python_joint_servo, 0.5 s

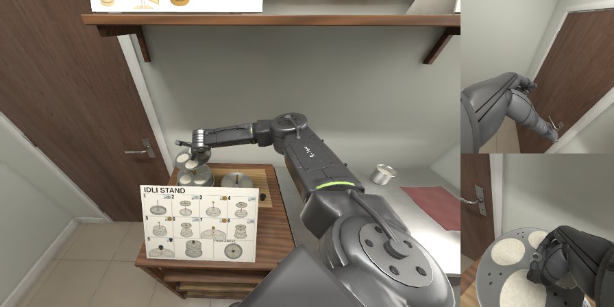R joints 89 41 -107 83 50 -53 105, 671 -221 1124, 20 29 -94, 81 -58 0, 9, tips 14 24 91, 15 53 92, 6 38 53, -8 36 47, -18 35 43. L joints 134 56 -94 130 59 -81 153, 498 149 1523, 73 -56 -39, -62 -78 -3, 81, tips 13 10 103, 18 -89 104, 3 -89 105, -11 -90 102, -24 -88 86. Torso joints 925. Base. Head -35 40. Camera 125 -48 1605, 62 -44 -65, -58 -82 0
right.servo_j([1.552, 0.716, -1.859, 1.454, 0.866, -0.919, 1.829])
right.gripper.move(0.009)
right.move_thumb(0.014, 0.024, 0.091)
right.move_index(0.015, 0.053, 0.092)
right.move_middle(0.006, 0.038, 0.053)
right.move_ring(-0.008, 0.036, 0.047)
right.move_little(-0.018, 0.035, 0.043)
left.servo_j([2.337, 0.974, -1.646, 2.277, 1.021, -1.413, 2.662])
left.gripper.move(0.081)
left.move_thumb(0.013, 0.010, 0.103)
left.move_index(0.018, -0.089, 0.104)
left.move_middle(0.003, -0.089, 0.105)
left.move_ring(-0.011, -0.090, 0.102)
left.move_little(-0.024, -0.088, 0.086)
torso.move(0.925)
base.move(0.000, 0.000, 0.000)
head.move(-0.616, 0.701)

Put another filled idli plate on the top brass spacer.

right.servo_j([1.551, 0.673, -1.864, 1.413, 0.869, -0.917, 1.845])
right.gripper.move(0.000)
right.move_thumb(0.015, 0.034, 0.086)
right.move_index(0.017, 0.041, 0.086)
right.move_ring(-0.008, 0.035, 0.048)
right.move_little(-0.018, 0.034, 0.043)
left.servo_j([2.335, 0.977, -1.648, 2.282, 1.017, -1.411, 2.665])
torso.move(0.927)
